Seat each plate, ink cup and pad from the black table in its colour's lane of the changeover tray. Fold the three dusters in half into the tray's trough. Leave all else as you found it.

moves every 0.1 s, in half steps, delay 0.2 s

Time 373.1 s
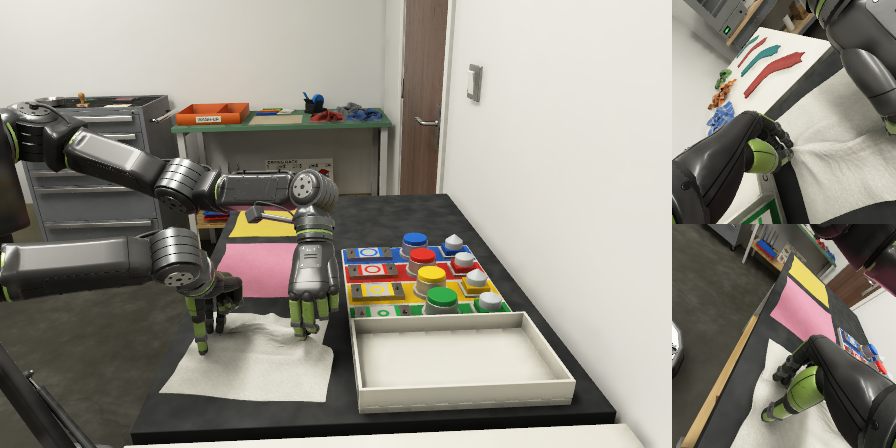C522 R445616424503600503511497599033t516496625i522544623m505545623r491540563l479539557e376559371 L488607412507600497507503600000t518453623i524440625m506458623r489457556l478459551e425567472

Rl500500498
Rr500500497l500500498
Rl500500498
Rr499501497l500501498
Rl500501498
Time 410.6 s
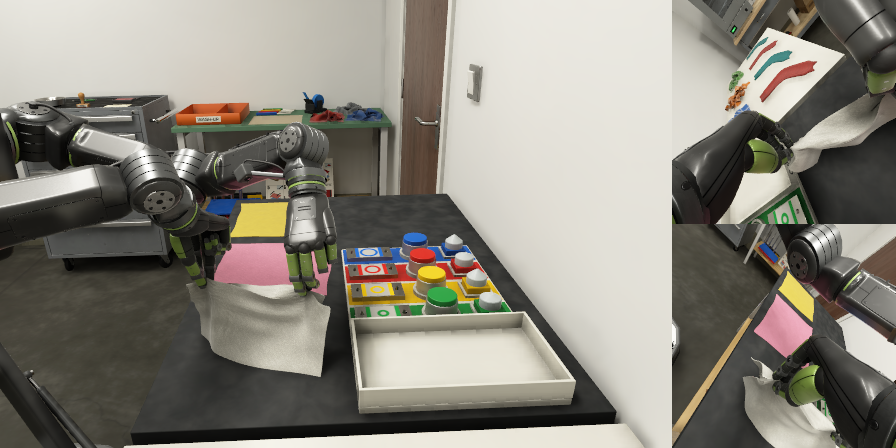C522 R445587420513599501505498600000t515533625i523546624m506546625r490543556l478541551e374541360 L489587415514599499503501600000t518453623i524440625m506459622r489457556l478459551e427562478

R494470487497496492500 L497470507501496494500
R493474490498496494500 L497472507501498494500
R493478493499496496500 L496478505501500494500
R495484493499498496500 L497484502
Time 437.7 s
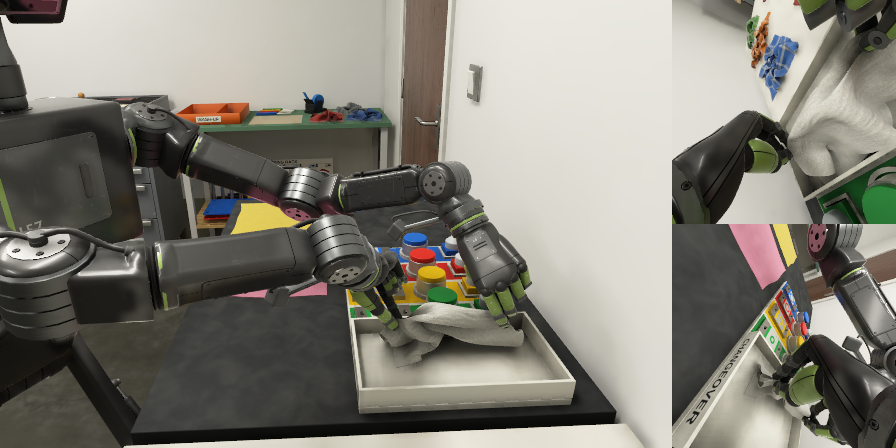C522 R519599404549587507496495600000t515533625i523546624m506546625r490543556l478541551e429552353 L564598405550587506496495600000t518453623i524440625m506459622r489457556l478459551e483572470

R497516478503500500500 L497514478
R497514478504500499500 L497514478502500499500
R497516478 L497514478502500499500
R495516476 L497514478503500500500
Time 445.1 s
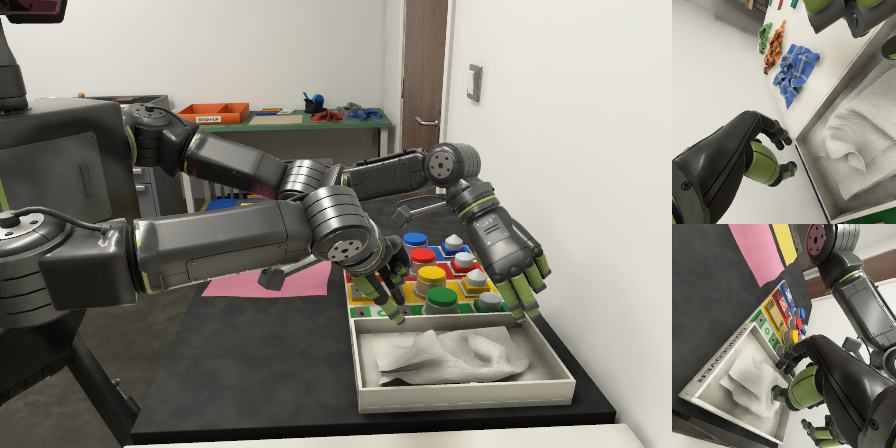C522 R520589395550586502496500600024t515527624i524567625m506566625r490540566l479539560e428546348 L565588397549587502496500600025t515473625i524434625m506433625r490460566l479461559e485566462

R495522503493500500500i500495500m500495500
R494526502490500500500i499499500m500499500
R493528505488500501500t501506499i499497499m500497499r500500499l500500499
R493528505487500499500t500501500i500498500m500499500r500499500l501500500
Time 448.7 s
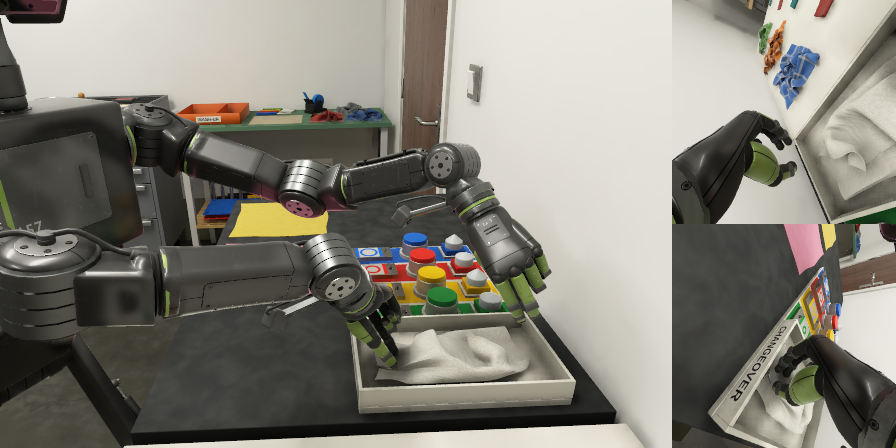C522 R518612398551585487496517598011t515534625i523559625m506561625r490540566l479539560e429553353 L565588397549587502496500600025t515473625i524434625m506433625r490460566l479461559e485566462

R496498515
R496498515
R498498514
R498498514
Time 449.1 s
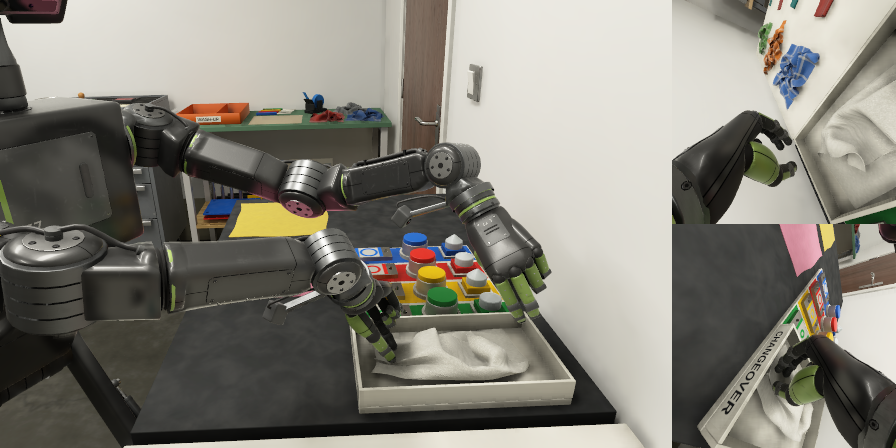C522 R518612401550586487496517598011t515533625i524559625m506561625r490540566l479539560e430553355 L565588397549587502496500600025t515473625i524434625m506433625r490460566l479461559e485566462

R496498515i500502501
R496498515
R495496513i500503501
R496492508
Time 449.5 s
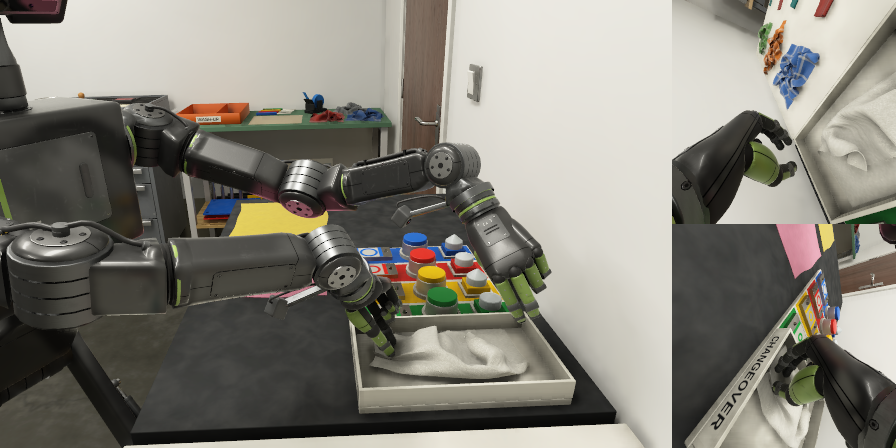C522 R518612405550586487496517598011t515533625i524560625m506561625r490540566l479539560e430552358 L565588397549587502496500600025t515473625i524434625m506433625r490460566l479461559e485566462

R496488501503502500500
R495484496504502499500i500501500
R495482493504500499500i500499500
R497482495504500499500i500498499
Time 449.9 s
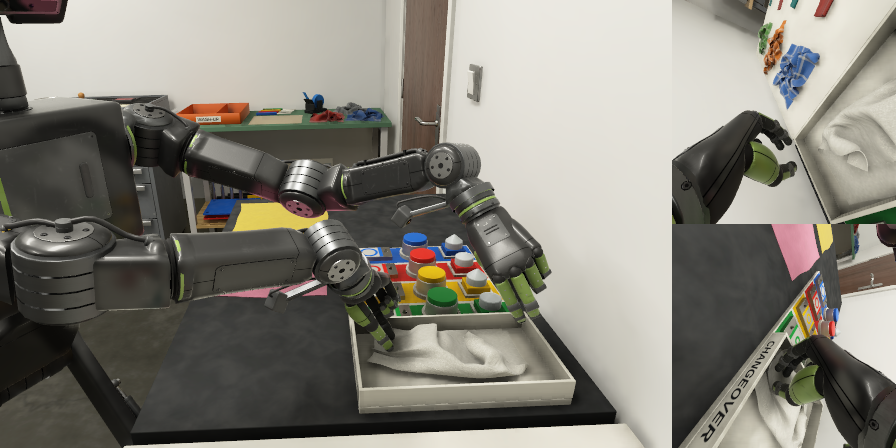C522 R518611407550586488496516599013t515534625i524562626m506561625r490540566l479539560e430552358 L565588397549587502496500600025t515473625i524434625m506433625r490460566l479461559e485566462

R497482495504500499500
R495482496506500501500
R495484493506500501500
R495484493504500499500
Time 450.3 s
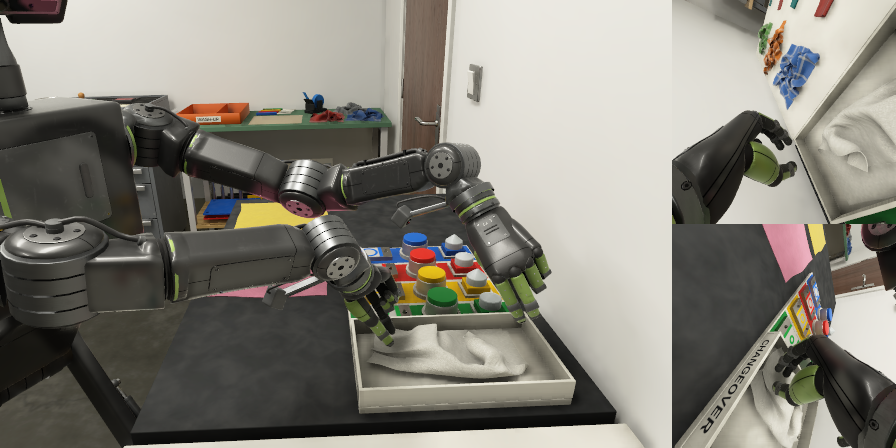C522 R518607406550586491496513599012t515533625i524560625m506561625r490540566l479539560e430551355 L565588397549587502496500600025t515473625i524434625m506433625r490460566l479461559e485566462

R497486495504500499500
R496488498
R496492498502500499500
hold
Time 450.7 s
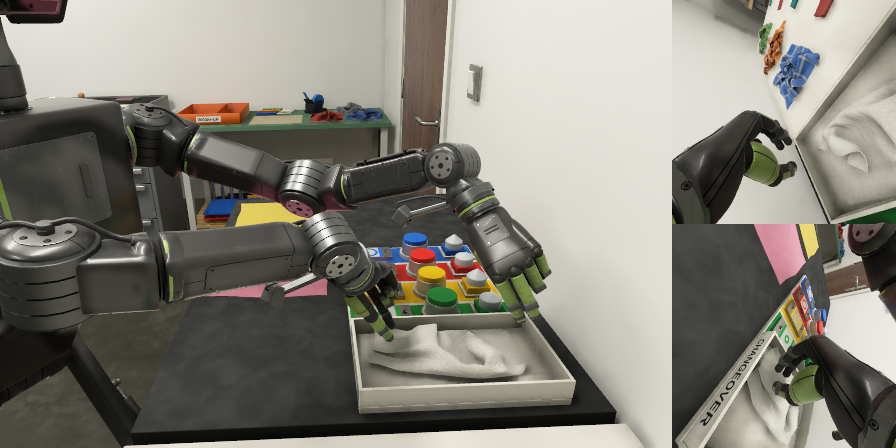C522 R517604405550587494497509600012t515533625i524560625m506561625r490540566l479539560e429550353 L565588397549587502496500600025t515473625i524434625m506433625r490460566l479461559e485566462

R496496498
hold
hold
R500500503
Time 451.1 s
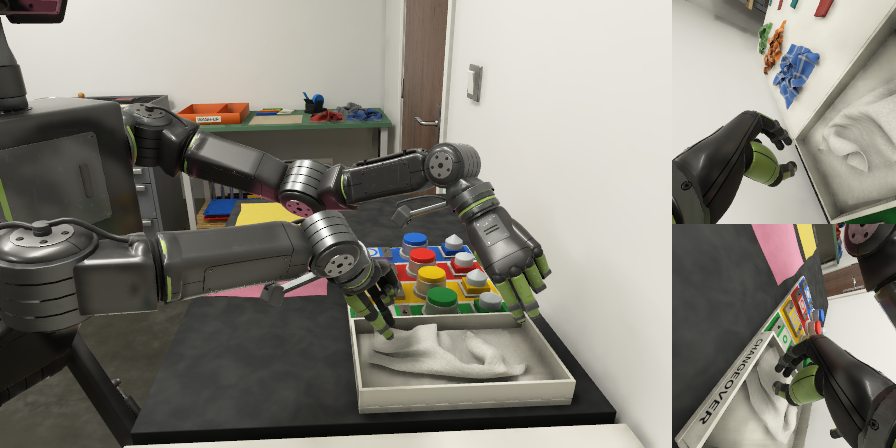C522 R517604405550586494496509600012t515533625i524560625m506561625r490540566l479539560e429550353 L565588397549587502496500600025t515473625i524434625m506433625r490460566l479461559e485566462

R501506504497500500500
R501510509494498499500
R501512509494498499500
R501514509494500499500
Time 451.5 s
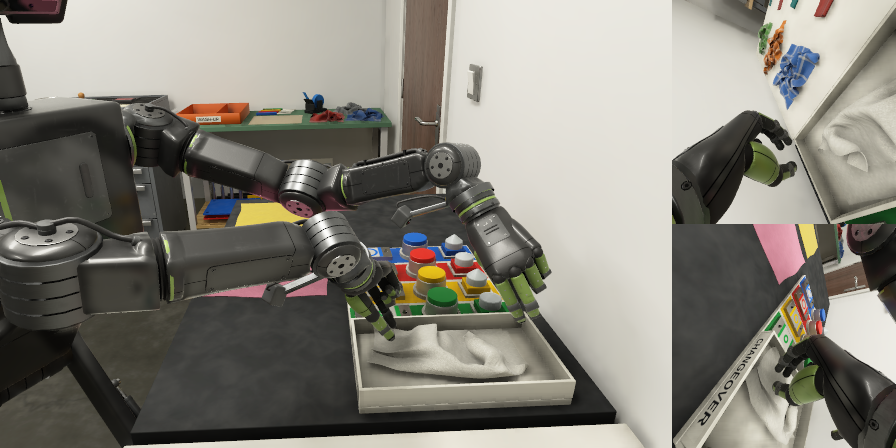C522 R518605405550586493496511599012t515533625i524560625m506561625r490540566l479539560e430551355 L565588397549587502496500600025t515473625i524434625m506433625r490460566l479461559e485566462

R502516506
R498516504497500500500
R497516500
R497510500
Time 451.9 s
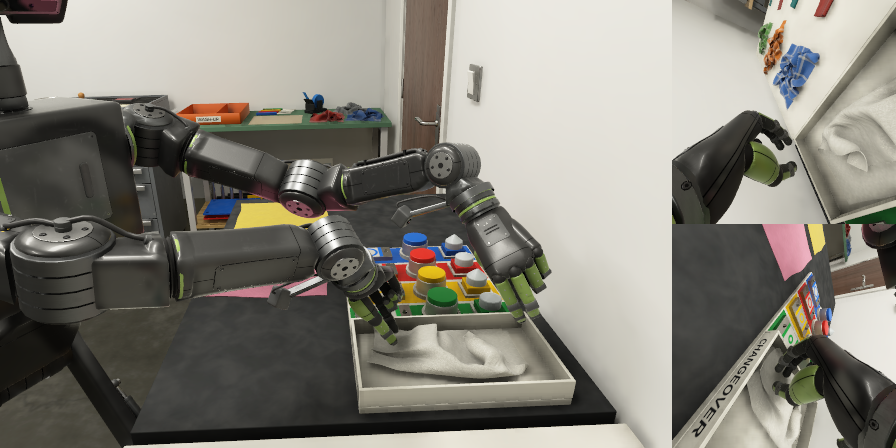C522 R519609407550586490496514599012t515533625i524560625m506561625r490540566l479539560e431552359 L565588397549587502496500600025t515473625i524434625m506433625r490460566l479461559e485566462

R496506501
R496502501
hold
hold
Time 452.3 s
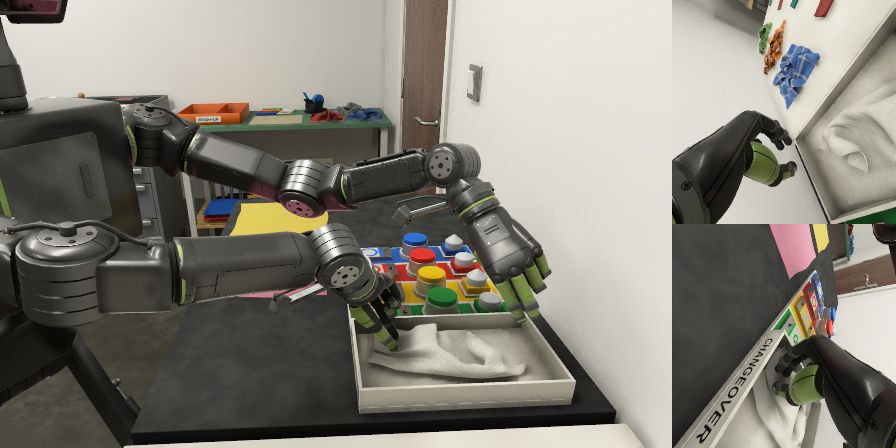C522 R519611407551586490496514599012t515533625i524560625m506561625r490540566l479539560e431553359 L565588397549587502496500600025t515473625i524434625m506433625r490460566l479461559e485566462

R495498496
R495498493
R496498491
R496496488
R496496488
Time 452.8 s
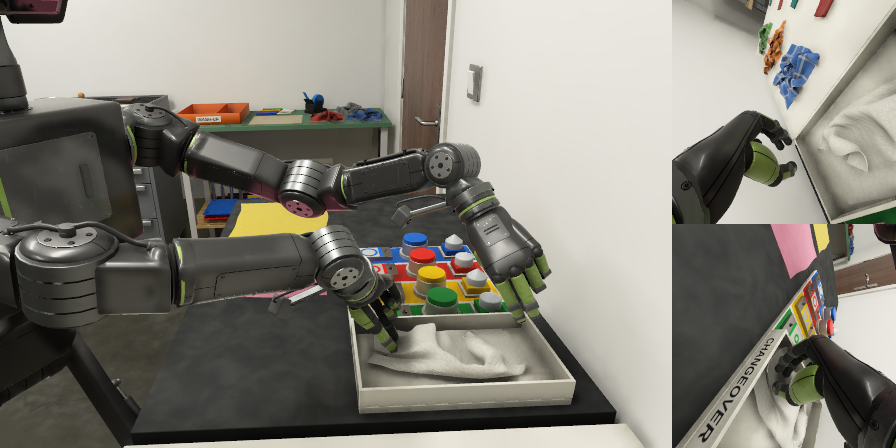C522 R519612406551586490496514599012t515533625i524560625m506561625r490540566l479539560e430554359 L565588397549587502496500600025t515473625i524434625m506433625r490460566l479461559e485566462

R496498488
R496498488
R496498488
R496496488
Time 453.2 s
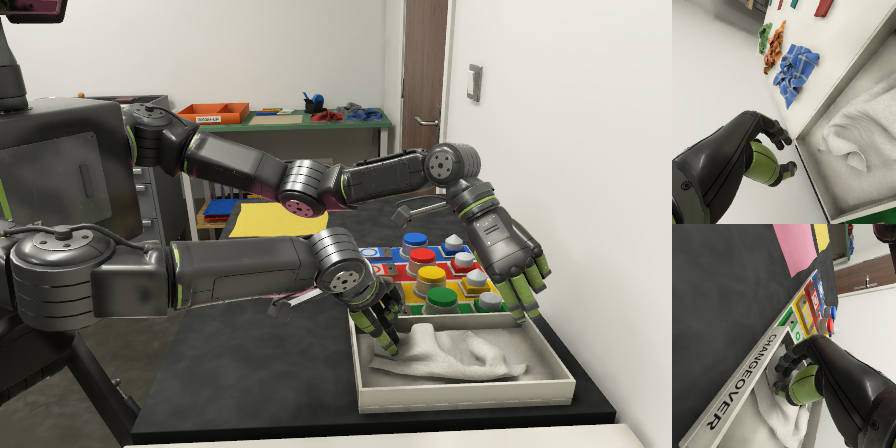C522 R519612404550586490496514599012t515534625i524560625m506561625r490540566l479539560e430554357 L565588397549587502496500600025t515473625i524434625m506433625r490460566l479461559e485566462

R496496491
R495498493
R497498495
hold
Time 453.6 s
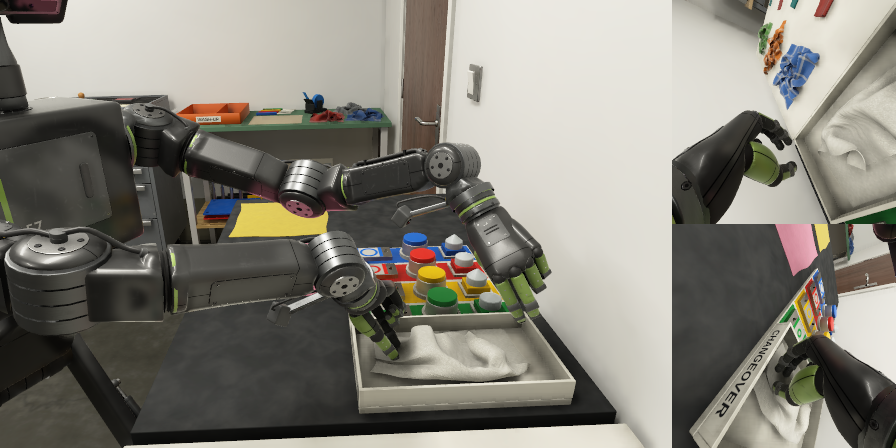C522 R519611402550586490496514599012t515534625i524560625m506561625r490540566l479539560e430554356 L565588397549587502496500600025t515473625i524434625m506433625r490460566l479461559e485566462

hold
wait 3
R494498499
hold
R496500498
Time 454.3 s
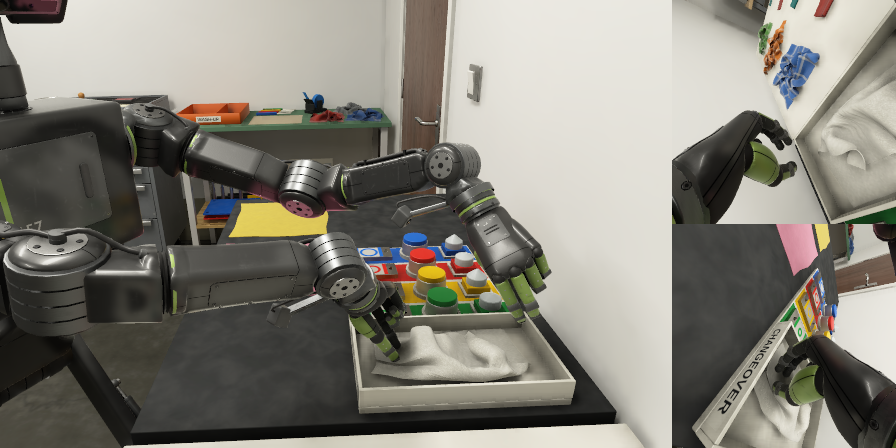C522 R519612401550586490496514599012t515534625i524560625m506561625r490540566l479539560e430554356 L565588397549587502496500600025t515473625i524434625m506433625r490460566l479461559e485566462

hold
R497500500i500500501
hold
Ri500501501
R497498500
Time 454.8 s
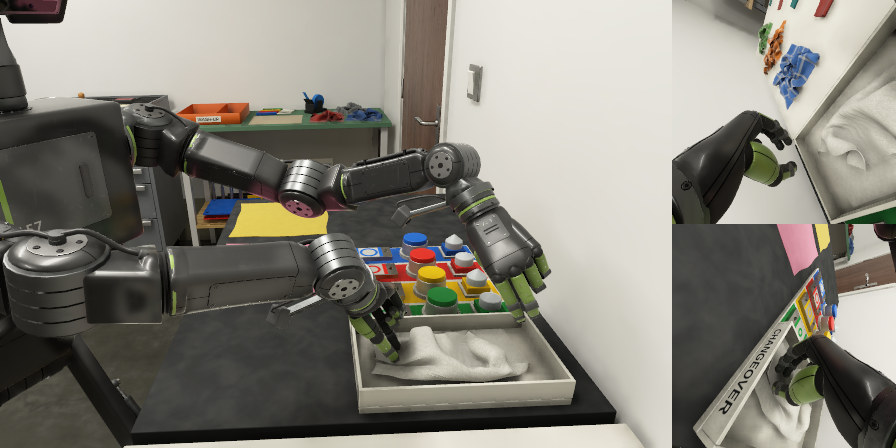C522 R519612401551586490496514599011t515533625i523559625m506561625r490540566l479539560e430554356 L565588397549587502496500600025t515473625i524434625m506433625r490460566l479461559e485566462

hold
Ri501502500
hold
Ri501503500
hold
hold
Ri500502501
hold
R496500498
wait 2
L491500504501500502500t500494500i500505500m500504500
L481502508502500503500
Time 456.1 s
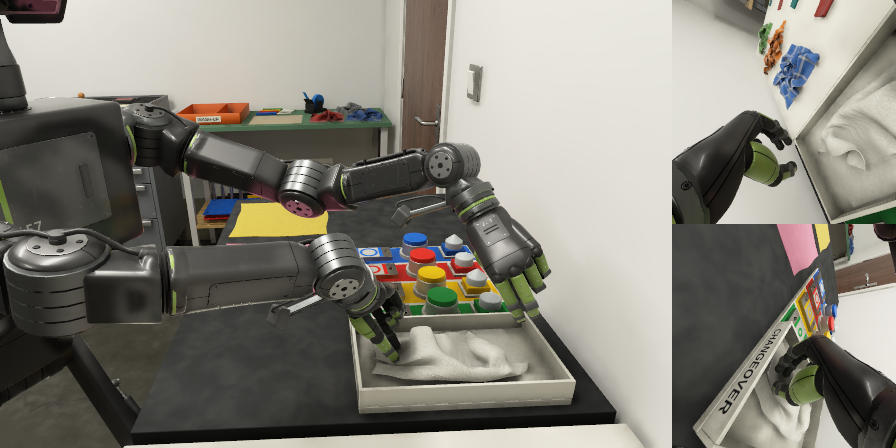C522 R519612401551586490496514599012t515533625i523560625m506561625r490540566l479539560e430554356 L565588397549587502496500600025t515473625i524434625m506433625r490460566l479461559e485566462

Ri501503501 L475506513502500506500i500505500m500504500
L473508517504500509500i500501499m500501500
L470508519504498509500t501494498i499503499m500502499r500499499l500500499
L468508518504498509500t500498499i500501500m500501500r500499500l500501500
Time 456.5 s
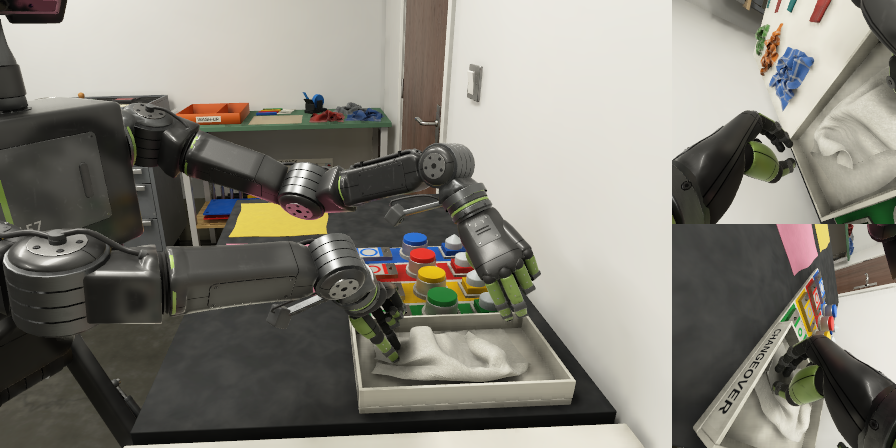C522 R519612401551586490496514599012t515533625i524560625m506561625r490540566l479539560e430554356 L560590399545589504496498600014t515468625i524439625m506437625r490460566l479461559e484568466

L467508519504500509500t501495499i500503500m500502500r500500499l500500499
L467508519504500509500t501493498i500504499m500503499r500500497l500500497
L468510518504500509500l501500497
L468510518503500510500t499505502i500498501m500500501r500500501l500500502
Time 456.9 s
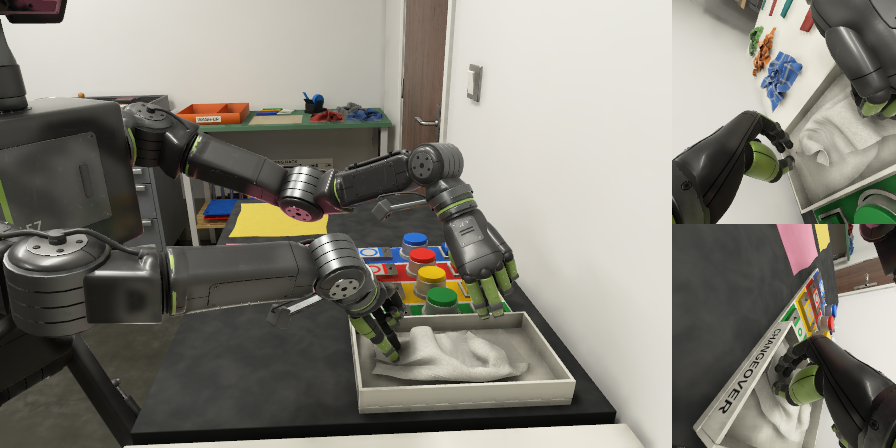C522 R519612401551586490496514599012t515533625i524560625m506561625r490540566l479539560e430554356 L554592403540591506496495600009t515463623i524441625m506439625r490460565l479461559e484571469

L468510518504500512500t499508502l500500502
L472512515504498509500l500500502
L476520512503498508500i500499500l500500501
L484526509502500506500
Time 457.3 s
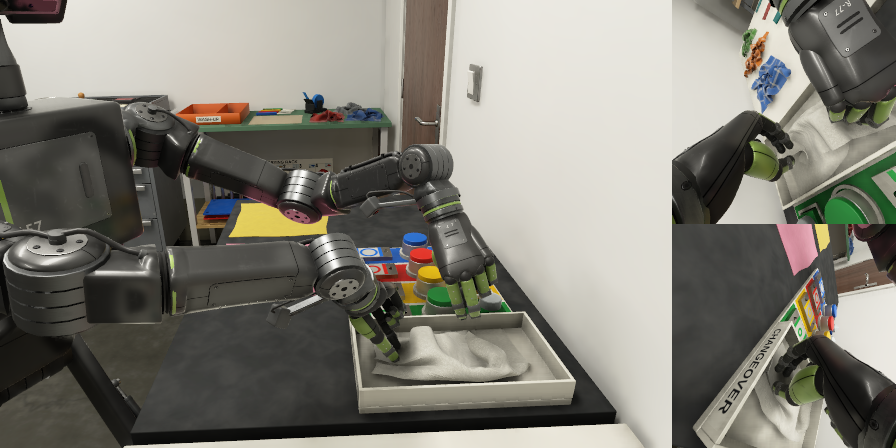C522 R519612401551586490496514599012t515533625i524560625m506561625r490540566l479539560e430554356 L547595407532594509496492600011t515466624i524440626m506439625r490460565l479461559e482574474

L489530505502500506500
L492532503501500504500
L493534500501500504500
L493530500500500503500
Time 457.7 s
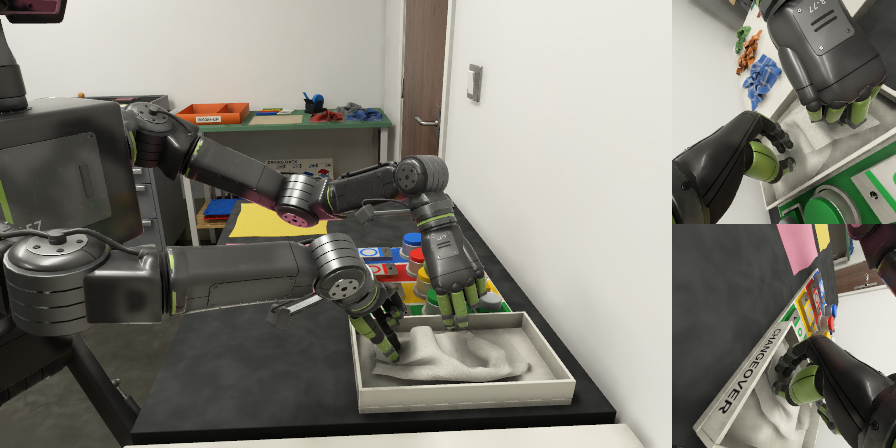C522 R519612401551586490496514599012t515533625i524560625m506561625r490540566l479539560e430554356 L545602409528595510496491600012t515467624i524440625m506439626r490460566l478461559e481577476

L494520499500500503500
L496514501
L497506500
hold
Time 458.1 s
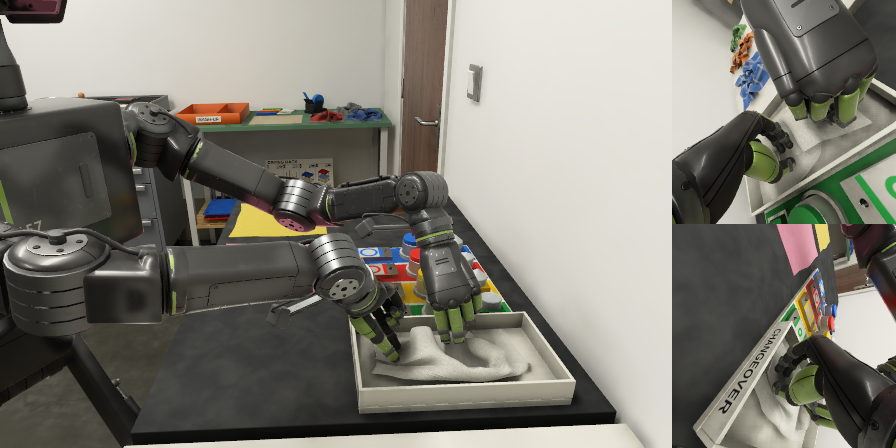C522 R519612401551586490496514599012t515533625i524560625m506561625r490540566l479539560e430554356 L544608409526596510496491600012t515467624i524440625m506439626r490460566l478461559e480579476

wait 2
L497498500
L497502500
L497504500
L497504500
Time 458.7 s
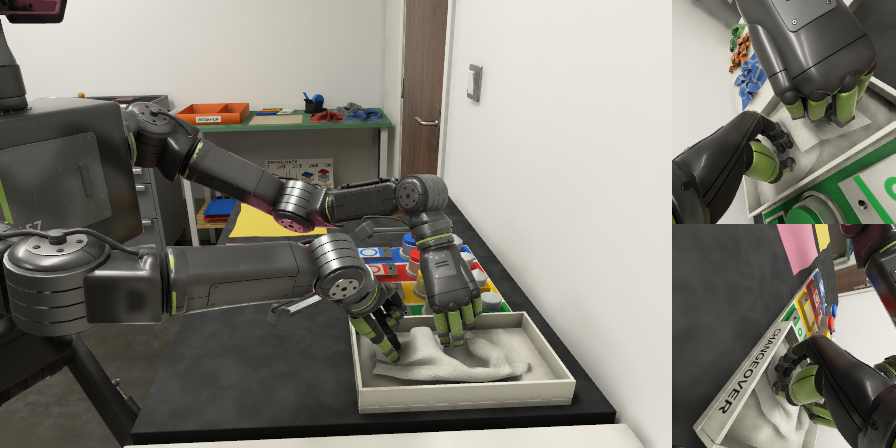C522 R519612401551586490496514599012t515533625i524560625m506561625r490540566l479539560e430554356 L544609409526596510496491600012t515467624i524440625m506439626r490460566l478461559e480580476

L497502502
L497502502
L497502500498500501500
L497504500
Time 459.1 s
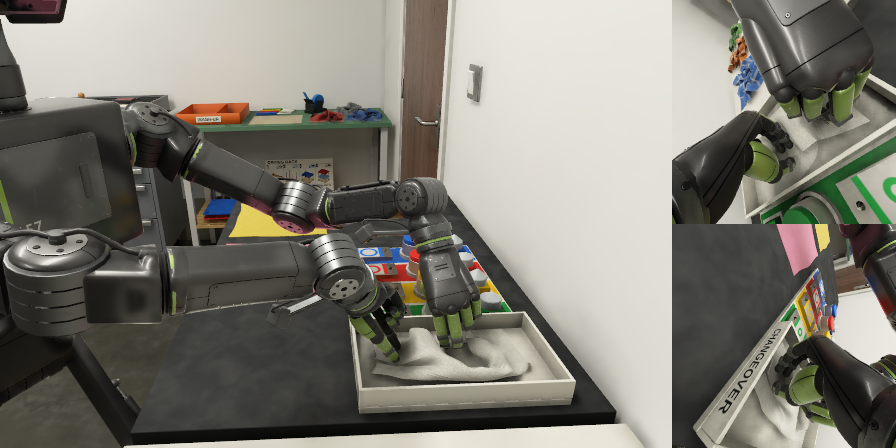C522 R519612401551586490496514599012t515533625i524560625m506561625r490540566l479539560e430554356 L544610409526596510496491600012t515467624i524440625m506439626r490460566l478461559e479580476

L497502500
hold
hold
hold
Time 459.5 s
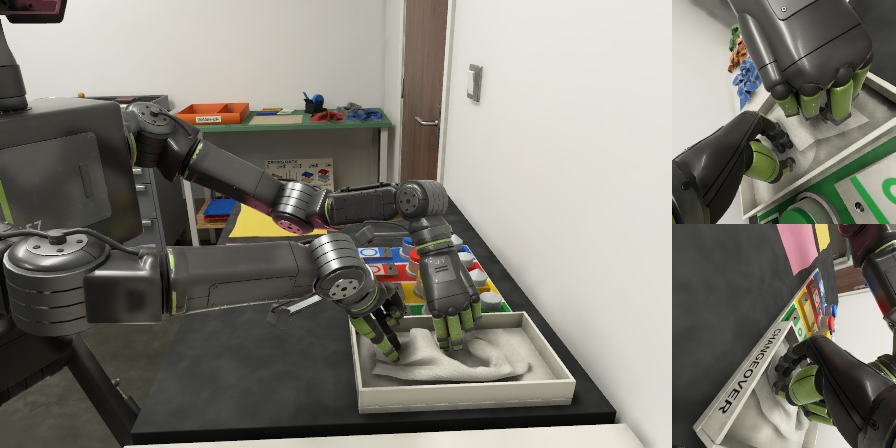C522 R519612401551586490496514599012t515533625i524560625m506561625r490540566l479539560e430554356 L544611409525596509496492600012t515467624i524440625m506439626r490460566l478461559e479581476

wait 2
L502498499500500497500
L506498501
L508496501500500497500
L511496502501500494500
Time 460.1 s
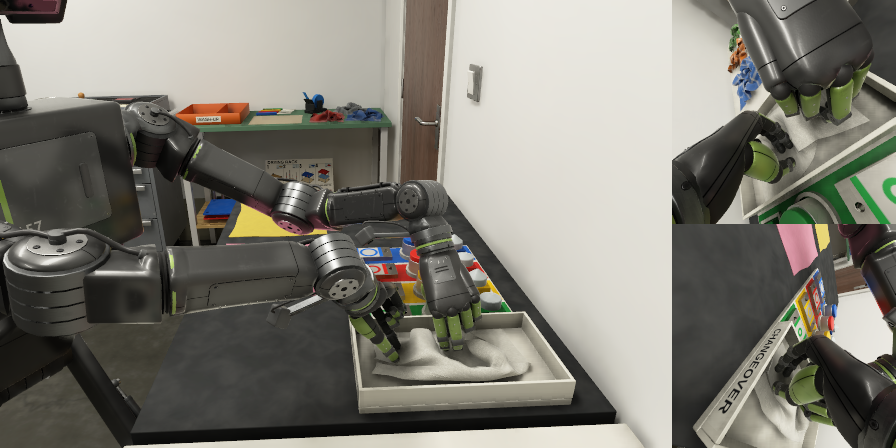C522 R519612401551586490496514599012t515533625i524560625m506561625r490540566l479539560e430554356 L544611409526596509496492600012t515467624i523440625m506439626r490460566l478461559e479580476

L513498501501500494500
L513498501500500493500
L513496501500502493500
L514498502501502494500
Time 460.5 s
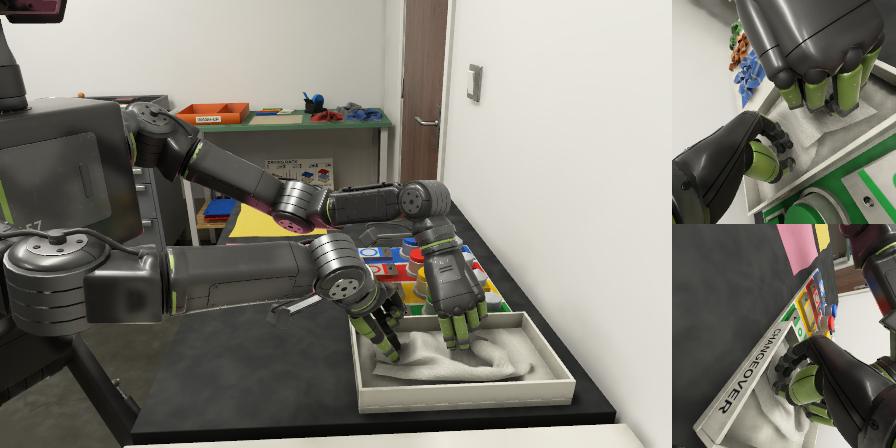C522 R519612401551586490496514599012t515533625i524560625m506561625r490540566l479539560e430554356 L547611409529595510496491600012t515467624i523440625m506439626r490460566l478461559e480580475

L514498502501500494500
L514496502501500494500
Ri500502500 L514496502500500493500
L513498501500500493500i500499500
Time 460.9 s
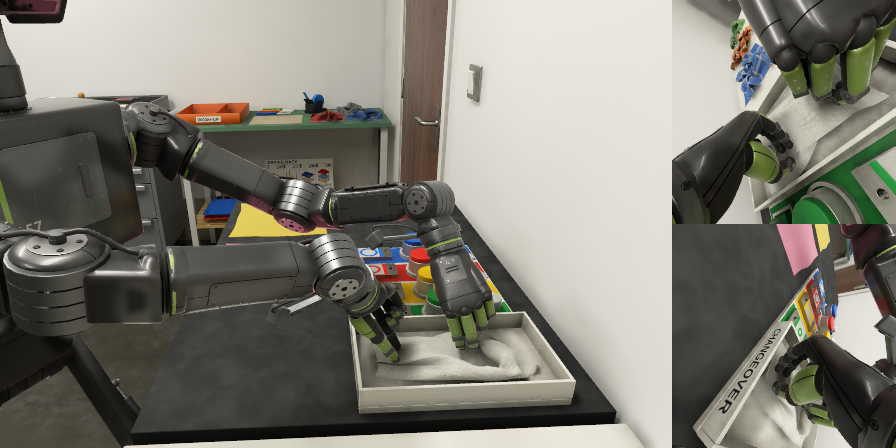C522 R519612401551586490496514599012t515533625i524560625m506561625r490540566l479539560e430554356 L551611410533594510496491600012t515467624i523440625m506439626r490460566l478461559e480579475

L511498502501500494500
L510496503499500496500
L508498501499500496500
Ri501502501 L506498501
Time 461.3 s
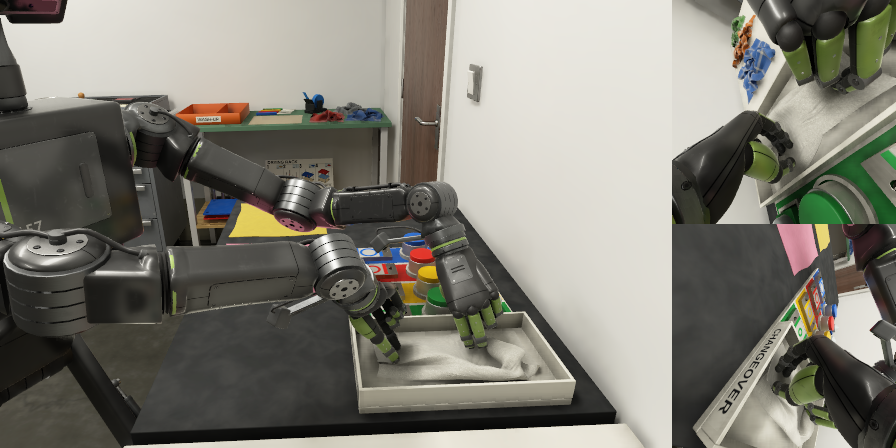C522 R519612401550586490496514599012t515533625i523560625m506561625r490540566l479539560e430554356 L554610410537592510496491599013t515467624i524440625m506439626r490460566l478461559e480578474

hold
hold
hold
L502498499502500499500i500501500
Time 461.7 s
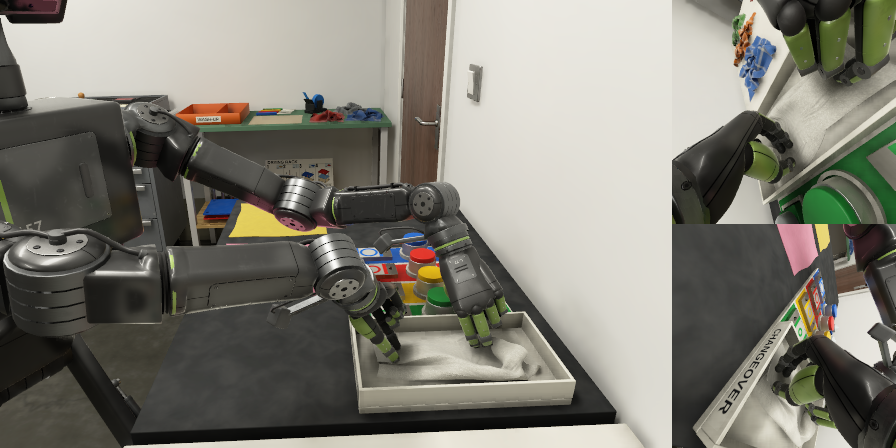C522 R519612401551586490496514599012t515533625i524560625m506561625r490540566l479539560e430554356 L556610411539592510496491600013t515467624i523439625m506439626r490460566l478461559e480578474

L506498501502502496500
L508496501504502495500
L511496502504500495500
L513496501504500495500
L513498501504502495500i500499500
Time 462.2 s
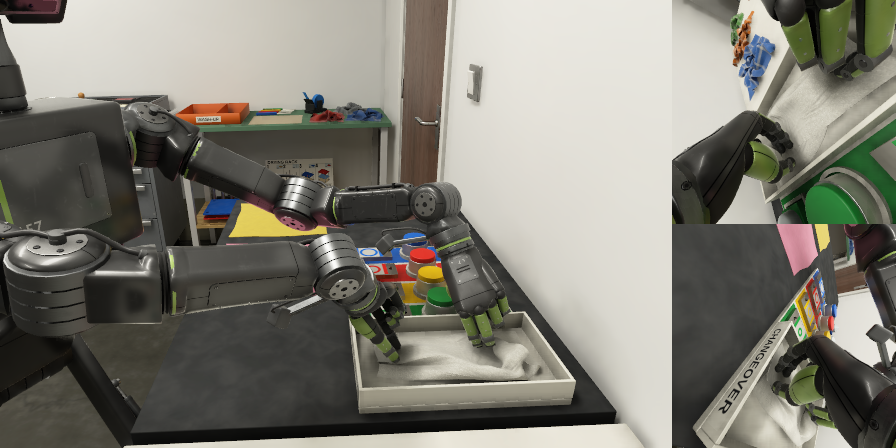C522 R519612401551586490496514599012t515533625i524560625m506561625r490540566l479539560e430554356 L558610411541591511496489599012t515467624i523440625m506439626r490460566l478461559e481577473

L514496500505502494500
L514496500505500494500
L513498501504500495500
L514498502504500495500
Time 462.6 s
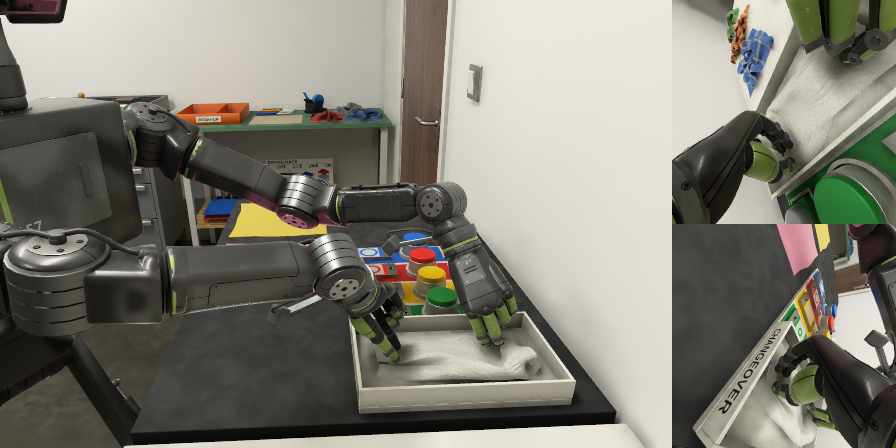C522 R519612401551586490496514599012t515533625i524560625m506561625r490540566l479539560e430554356 L562610411544588514496486599013t515467624i523440625m506439626r490460566l478461559e482575471

L516496501505502494500
L514496502505502494500
L513496501503500493500
L513496501503500493500
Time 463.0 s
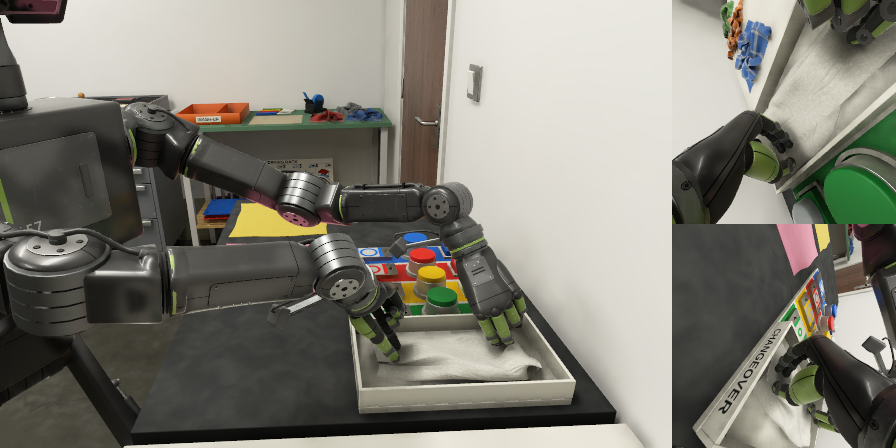C522 R519612401551586490496514599012t515533625i524560625m506561625r490540566l479539560e430554356 L565610412547587516496483599013t515467624i524439625m506439626r490460566l478461559e483573469

L513496501504502495500
L511496502504502495500
L508496501
Ri501502501 L506496501503500498500
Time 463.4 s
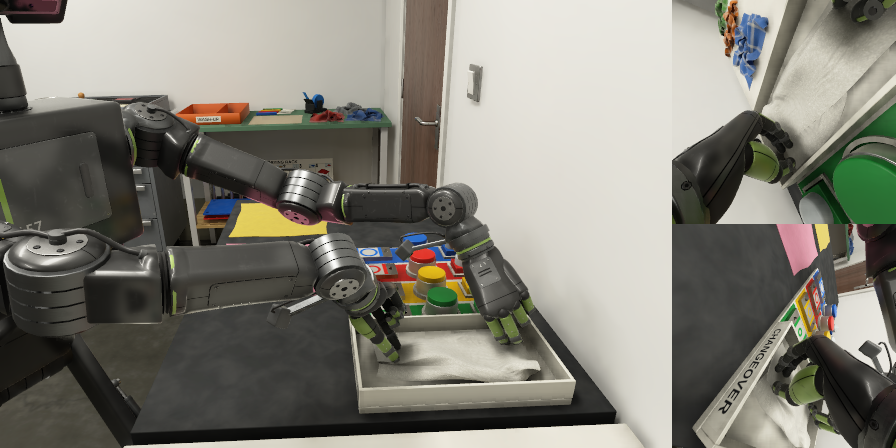C522 R519612401551586490496514599012t515533625i524560625m506561625r490540566l479539560e430554356 L569610413551584519497480598013t515467624i524439625m506439626r490460566l478461559e483571466

hold
hold
hold
Ri500503501
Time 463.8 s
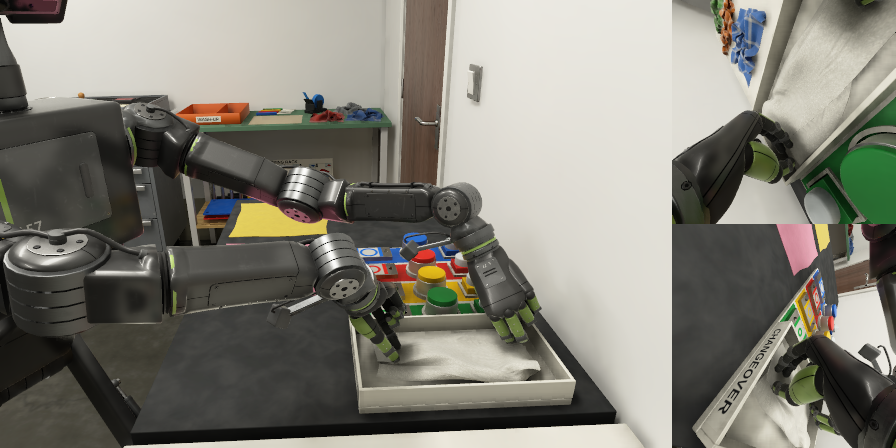C522 R519612401551586490496514599012t515533625i524560626m506561625r490540566l479539560e430554356 L571610413552583520496479598013t515467624i524439625m506439626r490460566l478461559e484570465

L497496500499500498500
L494488499497500500500
L494480499496500501500
L496470501493500500500
R497500500 L496464501492500499500
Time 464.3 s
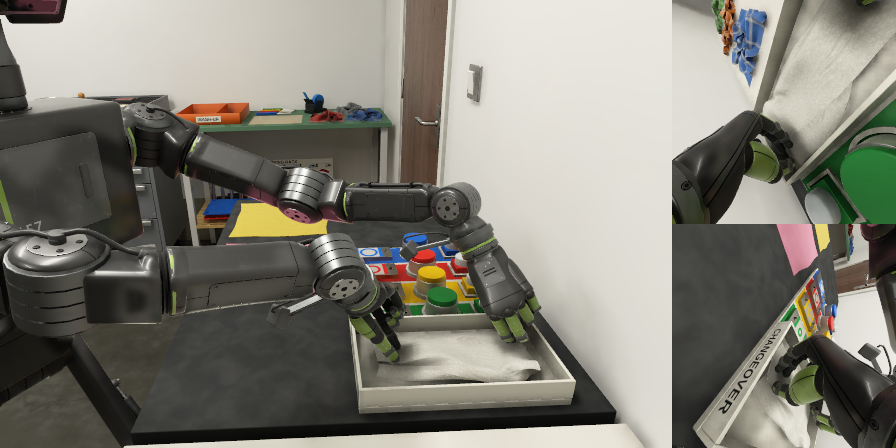C522 R519612401550586490496514599012t515533625i523560626m506561625r490540566l479539560e430554356 L570608413553583519496480598013t515467624i524439625m506439626r490460566l478461559e484570466

L493462497491498501500
L490462493491498501500
L486460488490500500500
L485462486490500503500
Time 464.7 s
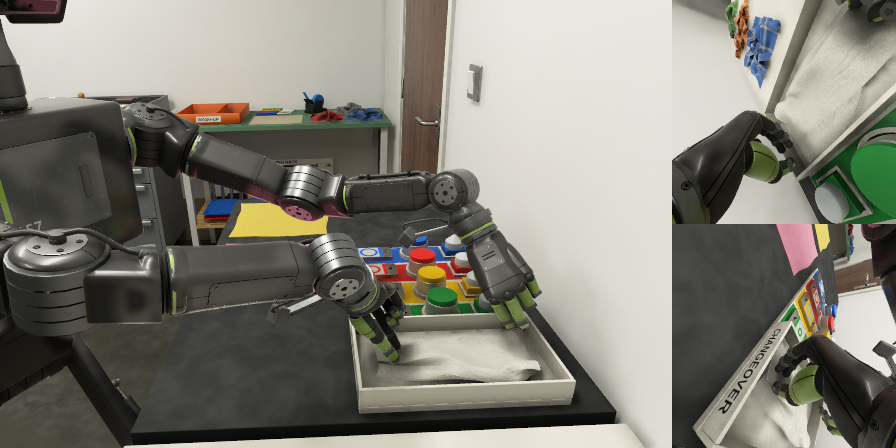C522 R519612401550586490496514599012t515533625i523560626m506561625r490540566l479539560e430554356 L570602413552584515496485599013t515467624i524439625m506439626r490460566l478461559e484570468

Ri501502500 L484464484490500503500
L483466483490500503500
L484468484491500501500
L485470486491500501500
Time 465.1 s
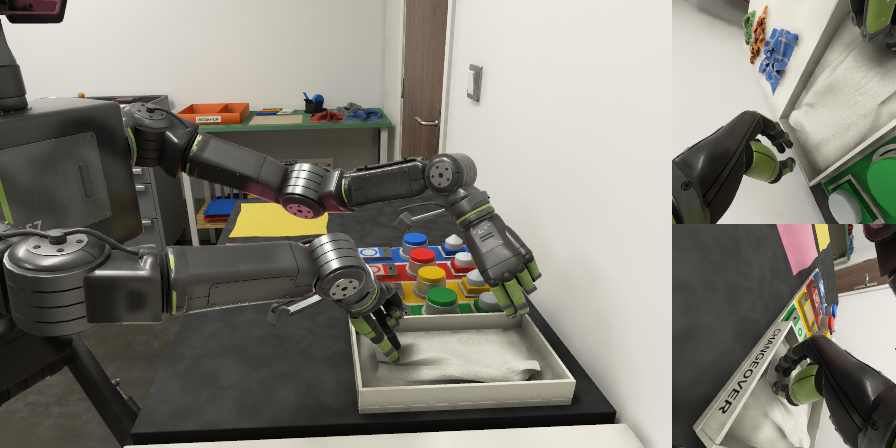C522 R519612401550586490496514599012t515533625i524560626m506561625r490540566l479539560e430554356 L567594409551585507496494600013t515467624i524439625m506439626r490460566l478461559e484569470

L487476489494500502500
L491484491497500502500
hold
hold
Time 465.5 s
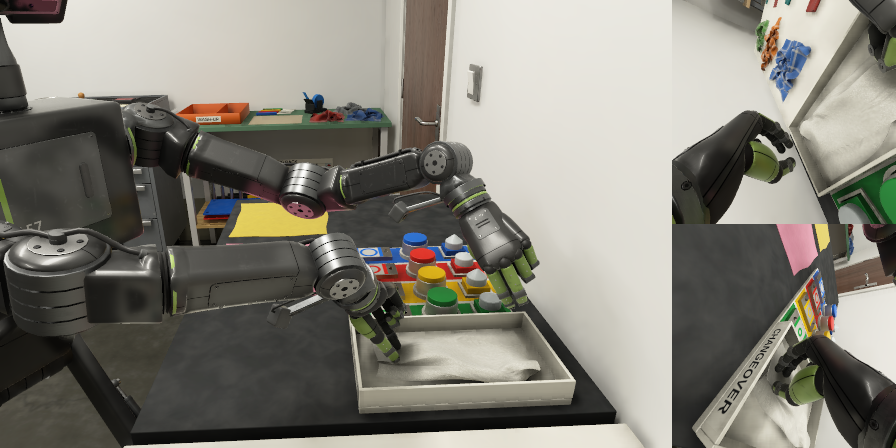C522 R519612401551586490496514599012t515533625i524560625m506561625r490540566l479539560e430554356 L565589406550586502496499600013t515467624i524439625m506439626r490460566l478461559e484569469

L496496501499500498500
hold
hold
hold
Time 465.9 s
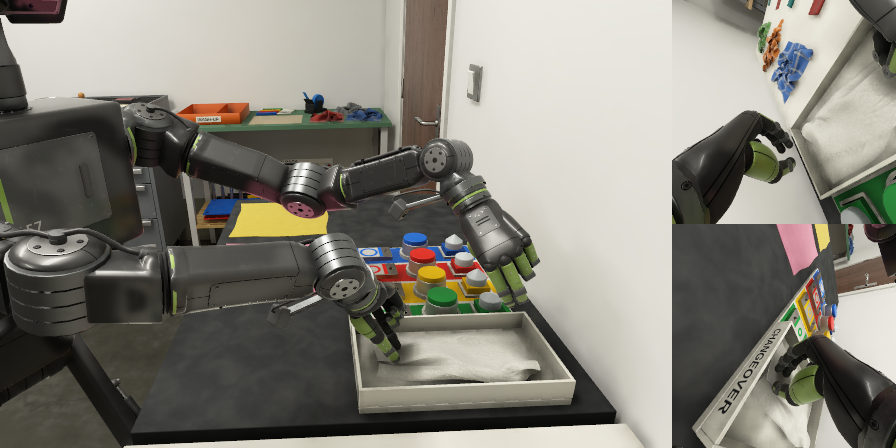C522 R519612401551586490496514599012t515533625i524560625m506561625r490540566l479539560e430554356 L565588405550586502496500600013t515467624i524439625m506439626r490460566l478461559e484569470

hold
L497498500
L497500500
hold
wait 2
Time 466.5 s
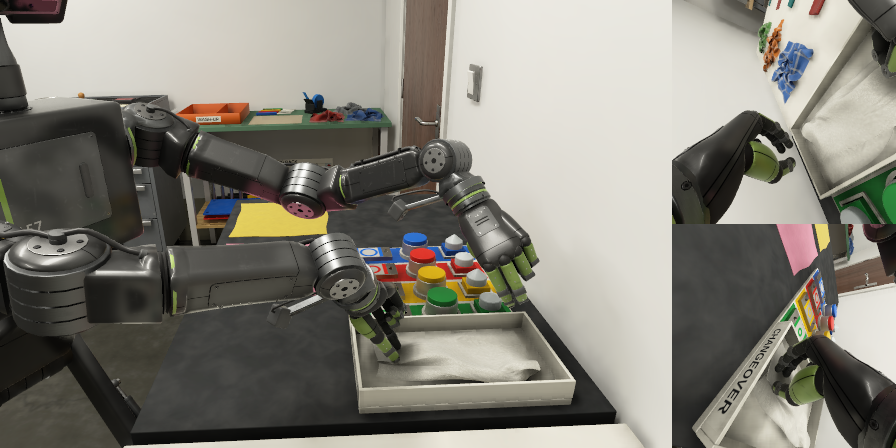C522 R519612401551586490496514599012t515533625i524560625m506561625r490540566l479539560e430554356 L565588406550586502496500600013t515467624i524439625m506439626r490460566l478461559e484569470

L500502497503500500500
L502510496507500500500
L504516495509500499500
L505520494510500497500
L507522493510500497500
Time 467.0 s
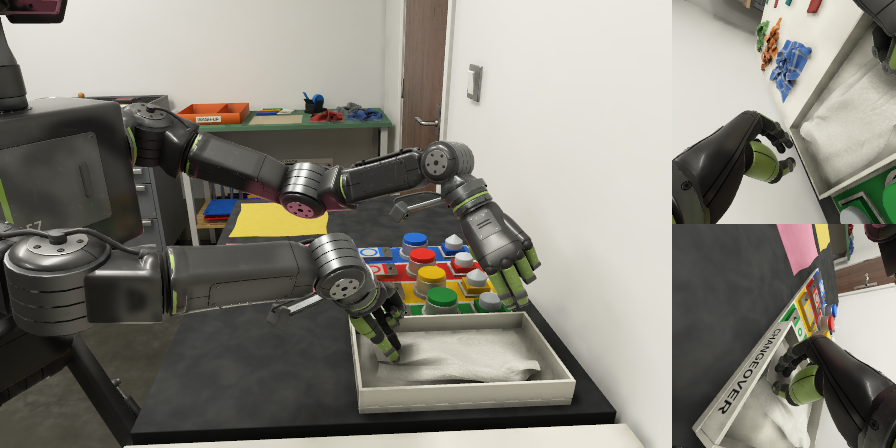C522 R519612401551586490496514599012t515533625i524560625m506561625r490540566l479539560e430554356 L565590405550586504496497600013t515467624i524439625m506439626r490460566l478461559e484568468

L508524494512500496500
L508526494512500496500
L507526493510500497500
L505526494509500499500
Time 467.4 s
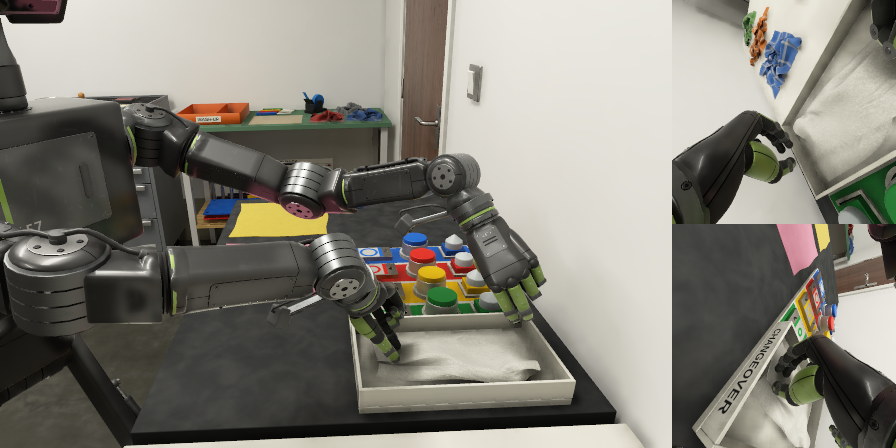C522 R519612401551586490496514599012t515533625i524560625m506561625r490540566l479539560e430554356 L568596404552585512496489599013t515467624i524439625m506439626r490460566l478461559e485567463

L502526496507500500500
L500526500
L497526500
L497526500
